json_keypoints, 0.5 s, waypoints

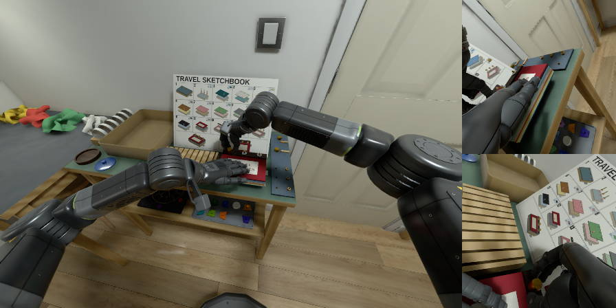R 602 42 877, -1 4 -100, 75 66 2, 22, tips 15 28 124, 24 65 126, 6 65 125, -10 40 66, -21 39 60. L 454 55 832, 9 -8 -99, -67 73 -12, 30, tips 56 -104 75, 27 -143 97, 4 -153 102, -18 -145 98, -40 -123 85. Base. Head 4 33. Camera 173 6 1255, 73 6 -68, 7 -100 -1
{"right": {"points": [602.9, 37.2, 996.8, 585.9, 28.2, 876.5, 617.4, 55.9, 877.3], "thumb": [15.0, 28.2, 124.2], "index": [24.0, 65.2, 125.6], "middle": [6.2, 65.0, 124.9], "ring": [-9.7, 40.3, 65.7], "little": [-21.3, 39.0, 59.5]}, "left": {"points": [442.7, 64.6, 951.3, 436.9, 72.9, 829.1, 470.1, 36.6, 835.2], "thumb": [55.9, -103.5, 74.9], "index": [27.1, -143.2, 96.5], "middle": [4.2, -153.0, 102.2], "ring": [-18.0, -145.0, 97.6], "little": [-39.7, -122.7, 85.0]}, "base": [0.0, 0.0, 0.000], "head": [0.068, 0.571]}

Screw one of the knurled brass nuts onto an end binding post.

{"right": {"points": [604.6, 35.4, 996.3, 602.6, 20.6, 875.4, 605.3, 62.7, 877.6], "thumb": [15.2, 28.5, 124.2], "index": [24.1, 65.4, 125.7], "middle": [7.0, 65.1, 125.0], "ring": [-9.7, 39.8, 65.8], "little": [-21.0, 39.1, 58.4]}, "left": {"points": [446.8, 62.6, 941.0, 439.7, 70.6, 820.2, 463.2, 45.1, 822.2], "thumb": [56.0, -103.9, 75.2], "index": [27.3, -144.2, 96.0], "middle": [3.8, -131.6, 119.7], "ring": [-17.9, -144.4, 98.2], "little": [-40.0, -122.0, 85.6]}, "base": [-0.2, -0.2, -0.001]}
